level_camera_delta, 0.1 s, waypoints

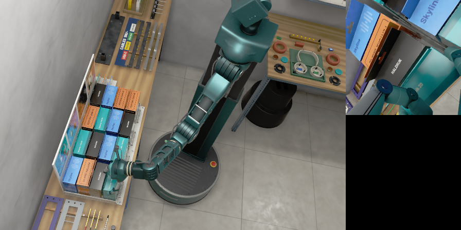R -76 1425 522, -53 85 8, 84 53 -14, 106, tips 0 27 99, 68 39 152, -68 39 152. Base. Camera 1594, 13 85 51, 99 -15 0

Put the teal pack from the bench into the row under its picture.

R500502501500500500486t500500500i491495502m509495502 B500500500
